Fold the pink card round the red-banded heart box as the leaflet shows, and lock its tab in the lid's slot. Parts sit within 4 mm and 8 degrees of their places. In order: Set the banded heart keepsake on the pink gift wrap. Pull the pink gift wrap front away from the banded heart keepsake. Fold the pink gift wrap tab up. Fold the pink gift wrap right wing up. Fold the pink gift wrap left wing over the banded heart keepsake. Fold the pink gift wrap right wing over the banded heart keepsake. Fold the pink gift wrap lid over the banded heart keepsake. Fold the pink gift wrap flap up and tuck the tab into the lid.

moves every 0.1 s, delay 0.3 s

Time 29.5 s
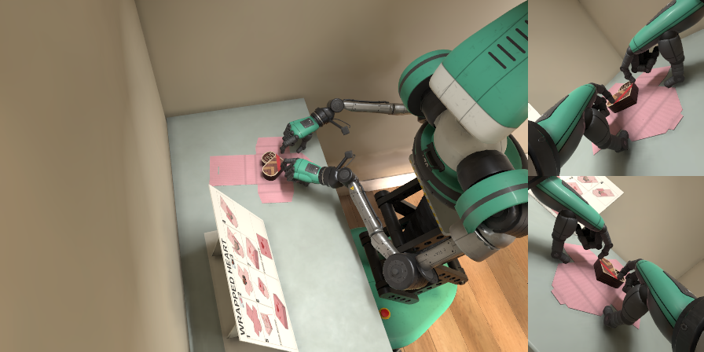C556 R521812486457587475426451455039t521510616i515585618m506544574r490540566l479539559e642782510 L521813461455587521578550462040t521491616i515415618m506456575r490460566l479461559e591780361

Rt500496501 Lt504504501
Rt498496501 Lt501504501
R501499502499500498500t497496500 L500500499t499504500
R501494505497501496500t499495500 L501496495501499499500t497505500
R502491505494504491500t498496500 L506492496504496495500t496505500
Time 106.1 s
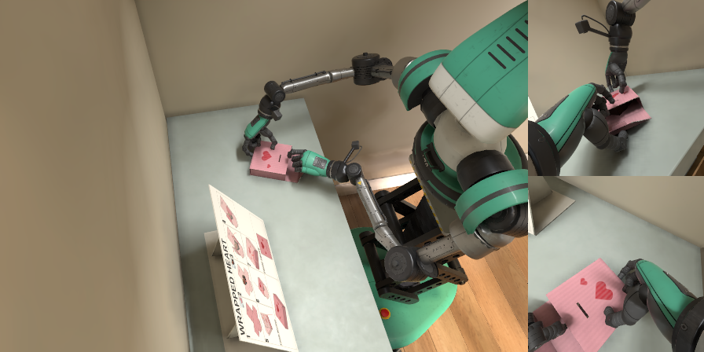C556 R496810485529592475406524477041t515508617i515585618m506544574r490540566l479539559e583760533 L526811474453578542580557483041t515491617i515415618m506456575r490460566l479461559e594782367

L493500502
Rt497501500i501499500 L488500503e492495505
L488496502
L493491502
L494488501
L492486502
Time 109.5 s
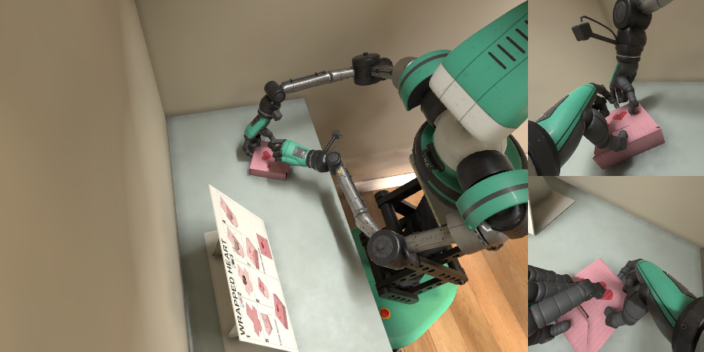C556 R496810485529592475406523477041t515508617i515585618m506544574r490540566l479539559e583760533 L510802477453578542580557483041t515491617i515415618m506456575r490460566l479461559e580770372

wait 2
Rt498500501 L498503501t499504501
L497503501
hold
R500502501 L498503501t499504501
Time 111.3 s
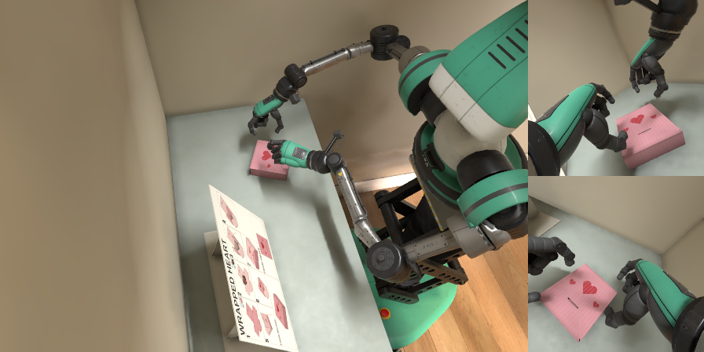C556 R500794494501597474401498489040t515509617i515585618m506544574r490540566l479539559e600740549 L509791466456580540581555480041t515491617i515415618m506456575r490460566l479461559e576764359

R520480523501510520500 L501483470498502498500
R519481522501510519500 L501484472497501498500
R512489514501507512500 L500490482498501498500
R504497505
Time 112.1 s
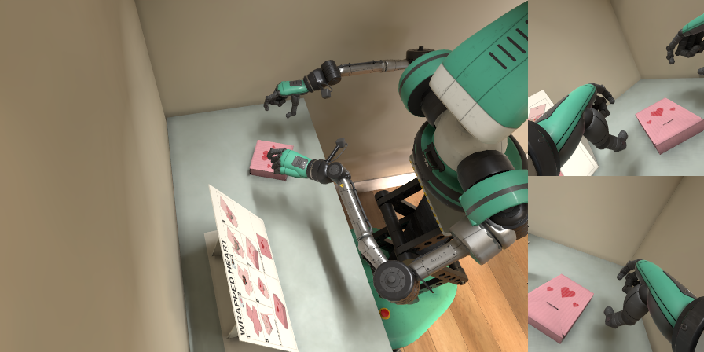C556 R508783505462590478407463506040t515509617i515585618m506544574r490540566l479539559e629759541 L509783450461584537583550474041t515491617i515415618m506456575r490460566l479461559e576757344

L501499499
R501499499 L500499498
hold
R500500500
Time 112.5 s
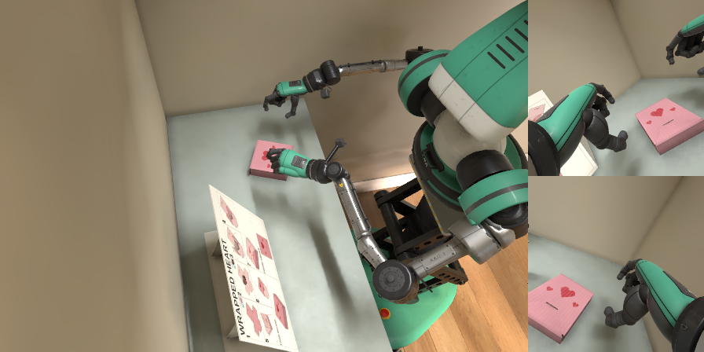C556 R508783505463590478407463505040t515509617i515585618m506544574r490540566l479539559e629759541 L509783450461584537583550474041t515491617i515415618m506456575r490460566l479461559e576757344

L501500500
hold
hold
hold
hold
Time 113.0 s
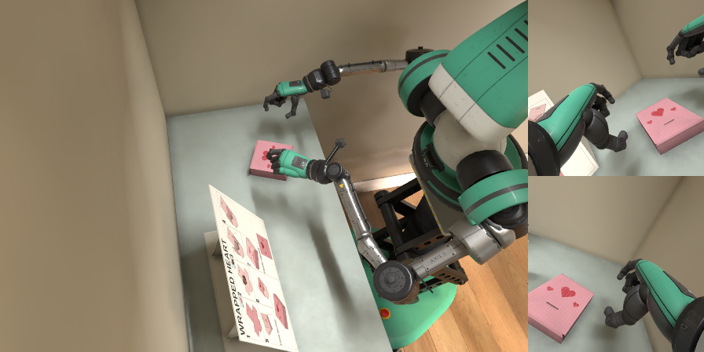C556 R508783504463590478407463505040t515509617i515585618m506544574r490540566l479539559e629759540 L509783450461584537583550474041t515491617i515415618m506456575r490460566l479461559e576757344

hold
hold
hold
hold
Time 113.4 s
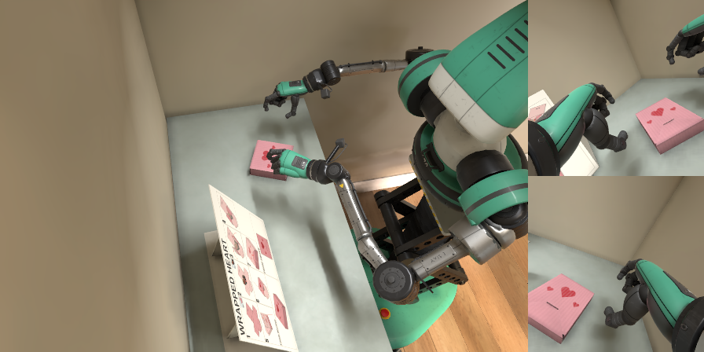C556 R508783504463590478407463505040t515509617i515585618m506544574r490540566l479539559e629759540 L509783450461584537583550474041t515491617i515415618m506456575r490460566l479461559e576757344

hold
hold
hold
hold
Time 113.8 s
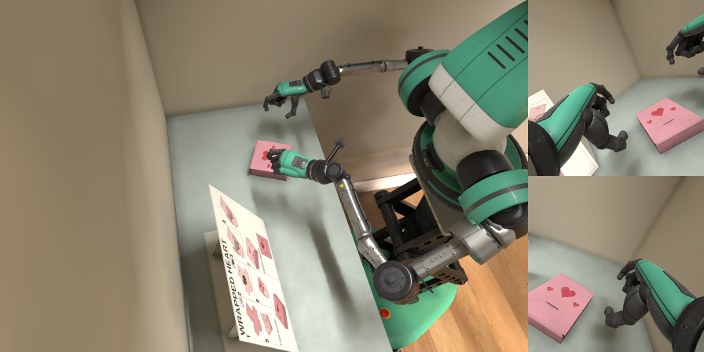C556 R508783504463590478407463505040t515509617i515585618m506544574r490540566l479539559e629759540 L509783450461584537583550474041t515491617i515415618m506456575r490460566l479461559e576757344

done
